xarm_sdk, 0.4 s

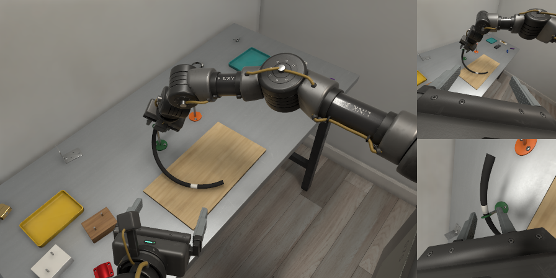R 811 -246 901, 55 -10 -83, -79 -39 -48, 44. L 476 45 1135, 40 -83 -39, -90 -43 -1, 110. Camera 220 241 1688, 41 -51 -76, -81 -59 -4
right.set_servo_cartesian([810.9, -246.4, 900.8, -150.0, -17.3, -73.1])
right.set_gripper_position(343)
left.set_servo_cartesian([476.5, 45.1, 1135.2, -178.4, -66.9, -66.2])
left.set_gripper_position(850)

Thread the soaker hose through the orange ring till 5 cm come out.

right.set_servo_cartesian([818.6, -266.8, 904.4, -145.4, -16.6, -78.2])
left.set_servo_cartesian([476.2, 45.0, 1135.4, -178.3, -66.9, -66.2])
